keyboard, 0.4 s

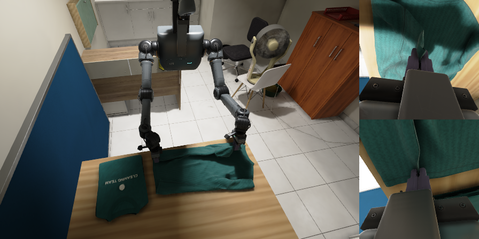R -143 1028 559, 2 100 -9, 19 -9 -98, 5. L 370 951 609, 3 99 -16, 19 -16 -97, 8. Base. Camera 1838, 1 75 67, 100 -1 0

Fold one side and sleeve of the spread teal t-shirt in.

R> x1 L> r7 w2 x1
